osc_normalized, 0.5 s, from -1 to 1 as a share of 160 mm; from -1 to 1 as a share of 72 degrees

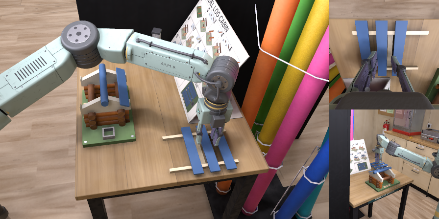R 845 -45 59, -2 0 -100, -99 12 2, 36. Base. Camera 536 -540 773, 22 65 -73, 96 -29 3

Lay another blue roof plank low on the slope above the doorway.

[0.020, -0.022, -0.036, 0.000, -0.006, 0.000, 0.40, 0.000, 0.000, 0.000]
